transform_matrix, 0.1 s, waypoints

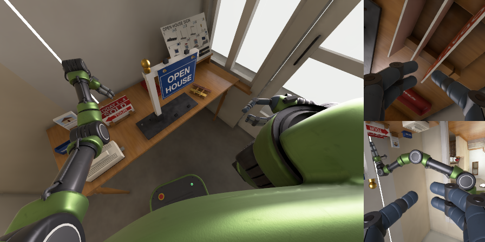R 248 -324 1076, 18 97 -16, -98 19 1, 16, tips 0 -17 145, 12 16 146, -12 16 146. L 768 225 845, -8 -40 -91, 65 67 -35, 18, tips 0 18 146, 12 -17 147, -12 -17 146. Base. Camera 98 -24 1420, 50 -18 -85, -34 -94 0
right matrix: -0.035 -0.983 0.182 0.248 -0.159 0.185 0.970 -0.324 -0.987 0.005 -0.163 1.076; gripper: 0.016; thumb: 0.000 -0.017 0.145; index: 0.012 0.016 0.146; middle: -0.012 0.016 0.146
left matrix: -0.753 0.653 -0.076 0.768 0.624 0.673 -0.397 0.225 -0.208 -0.346 -0.915 0.845; gripper: 0.018; thumb: 0.000 0.018 0.146; index: 0.012 -0.017 0.147; middle: -0.012 -0.017 0.146
base: 0.000 0.000 0.000

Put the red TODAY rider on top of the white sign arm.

right matrix: -0.035 -0.983 0.182 0.248 -0.158 0.185 0.970 -0.324 -0.987 0.005 -0.162 1.076; thumb: 0.000 -0.018 0.145
left matrix: -0.547 0.829 -0.111 0.770 0.831 0.522 -0.193 0.241 -0.102 -0.198 -0.975 0.833; middle: -0.012 -0.017 0.147
